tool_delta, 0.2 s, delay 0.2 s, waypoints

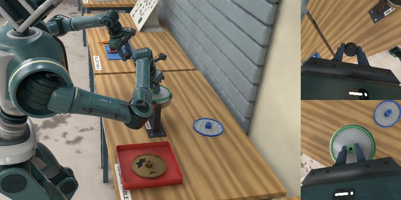R 63 762 1364, 27 89 37, 79 1 -61, 26. L -71 705 1569, 35 91 21, -52 38 -77, 37. Base. Camera 941, 3 52 86, 100 -6 0

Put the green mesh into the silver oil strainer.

R495500509500500500474 L500500500500500500490 B500500500
